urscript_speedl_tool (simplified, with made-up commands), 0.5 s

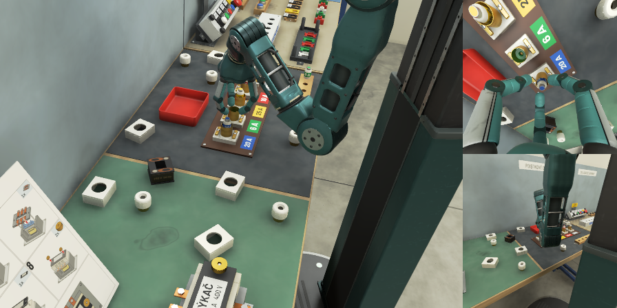R 55 652 1013, 0 100 0, 18 0 -98, 32, tips 0 -25 152, 21 12 152, -21 12 152. Base. Camera 749, 5 62 78, 100 -8 0

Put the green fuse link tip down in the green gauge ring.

speedl(in_tool([0.170, -0.160, -0.025, 0.01, 0.01, 0.28]), a=5)
rq_move(199)
set_thumb([0.000, 0.000, 0.000])
set_index([0.000, 0.000, 0.000])
set_middle([0.000, 0.000, 0.000])
set_base([0.000, 0.000, 0.000])
